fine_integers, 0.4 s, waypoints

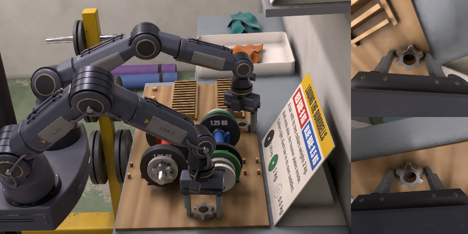R 543 -206 866, 0 0 -100, -100 8 0, 70. L 667 241 867, 0 0 -100, 86 -52 0, 70. Base. Camera 607 -1432 1853, -8 87 -49, 100 6 -7
54346,-20591,86574,21262,-23075,2,6987,66689,24098,86652,-27352,-15438,76,6984,0,0,0

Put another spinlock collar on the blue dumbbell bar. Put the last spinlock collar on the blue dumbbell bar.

54369,-20614,86566,21266,-23076,6,4387,66748,24134,86622,-27352,-15436,78,4384,-10,-1,0
